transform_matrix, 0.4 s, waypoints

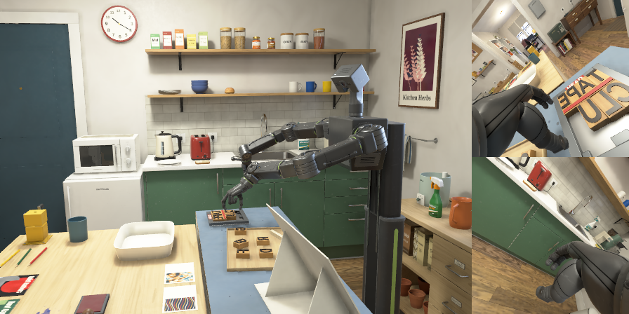R 455 -682 93, -4 -13 -99, -25 -96 14, 38, tips 13 14 104, 20 64 105, 5 64 105, -9 34 55, -18 33 50. L 633 -17 83, 9 1 -100, -99 -9 -9, 61, tips 12 -2 104, 20 -76 105, 5 -75 105, -9 -34 55, -18 -33 50. Base. Camera 877 1715 610, -15 -98 -16, -99 15 -1
right matrix: 0.966 -0.254 -0.039 0.455 -0.257 -0.957 -0.133 -0.682 -0.003 0.139 -0.990 0.093; gripper: 0.038; thumb: 0.013 0.014 0.104; index: 0.020 0.064 0.105; middle: 0.005 0.064 0.105; ring: -0.009 0.034 0.055; little: -0.018 0.033 0.050
left matrix: 0.087 -0.992 0.092 0.633 -0.996 -0.086 0.007 -0.017 0.001 -0.092 -0.996 0.083; gripper: 0.061; thumb: 0.012 -0.002 0.104; index: 0.020 -0.076 0.105; middle: 0.005 -0.075 0.105; ring: -0.009 -0.034 0.055; little: -0.018 -0.033 0.050
base: 0.000 0.000 0.000

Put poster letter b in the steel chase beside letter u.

right matrix: 0.966 -0.254 -0.039 0.455 -0.257 -0.957 -0.135 -0.682 -0.003 0.140 -0.990 0.093; thumb: 0.013 0.013 0.105
left matrix: 0.292 -0.956 0.038 0.638 -0.956 -0.292 0.015 0.119 -0.004 -0.041 -0.999 0.087; middle: 0.005 -0.076 0.105; ring: -0.009 -0.034 0.056
